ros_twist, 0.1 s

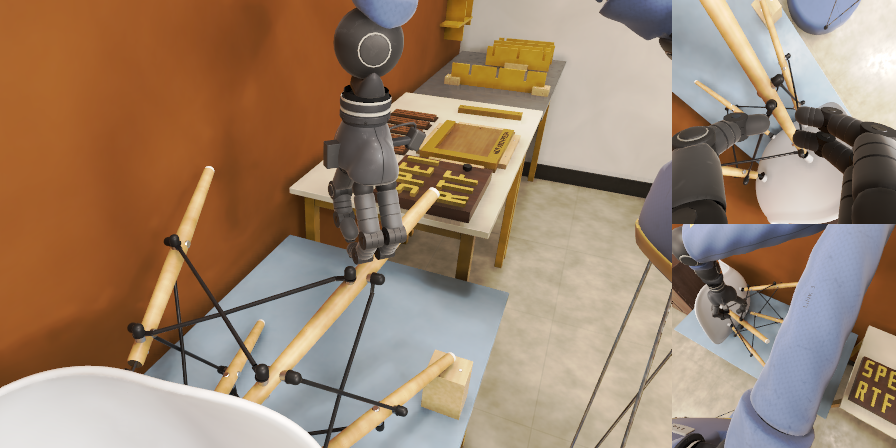R 621 -67 497, 3 1 -100, -31 95 0, 27, tips 0 -28 164, 15 21 160, -15 21 160. Base. Camera 686 528 889, -5 -86 -51, -100 6 0

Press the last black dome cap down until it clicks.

twist: {linear: {x: 0.000, y: -0.010, z: 0.215}, angular: {x: 0.30, y: -0.84, z: 0.00}}
gripper: {position: 0.046}
thumb: {thumb_x: 0.000, thumb_y: -0.049, thumb_z: 0.005}
index: {index_x: 0.000, index_y: 0.054, index_z: 0.005}
middle: {middle_x: 0.000, middle_y: 0.049, middle_z: 0.005}
cmd_vel: {linear: {x: 0.000, y: 0.000}, angular: {z: 0.00}}
